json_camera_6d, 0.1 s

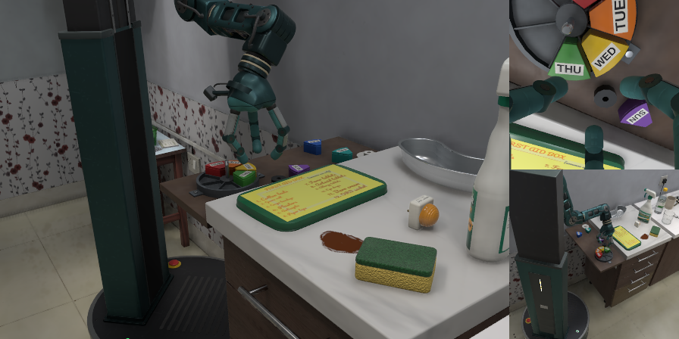R 8 -36 1042, 12 93 35, 82 -29 48, 53, tips 0 -35 152, 30 17 153, -30 17 152. Base. Camera 391, -4 -93 -37
{"arm": {"position": [0.008, -0.036, 1.042], "rotation": [-0.552, -0.232, 0.801, 0.825, -0.295, 0.483], "gripper": 0.053, "thumb": [0.000, -0.035, 0.152], "index": [0.030, 0.017, 0.153], "middle": [-0.030, 0.017, 0.152]}, "base": [0.000, 0.000, 0.000]}

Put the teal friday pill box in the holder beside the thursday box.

{"arm": {"position": [0.058, -0.051, 1.070], "rotation": [-0.625, 0.021, 0.780, 0.735, -0.322, 0.597], "gripper": 0.054, "thumb": [0.000, -0.035, 0.152], "index": [0.030, 0.018, 0.153], "middle": [-0.030, 0.017, 0.152]}, "base": [0.000, 0.000, 0.000]}
